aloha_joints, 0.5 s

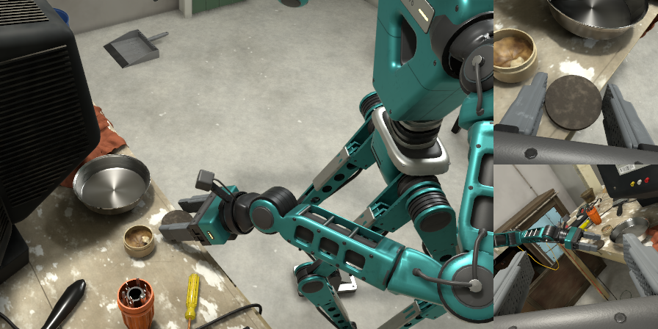R joints 34 42 -7 82 -55 85 -43, 496 -236 255, 13 99 -7, 91 -15 -39, 94. L joints 26 54 -50 108 -144 30 21, 515 189 18, 70 -43 -57, -53 -85 0, 58. Torso joints 157. Camera 524 760 721, -15 -70 -70, -99 14 8
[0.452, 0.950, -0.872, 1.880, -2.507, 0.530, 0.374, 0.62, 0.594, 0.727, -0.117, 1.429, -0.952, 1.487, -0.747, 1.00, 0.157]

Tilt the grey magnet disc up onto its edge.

[0.528, 0.964, -0.933, 1.883, -2.431, 0.576, 0.277, 0.53, 0.594, 0.727, -0.117, 1.429, -0.952, 1.487, -0.746, 1.00, 0.157]
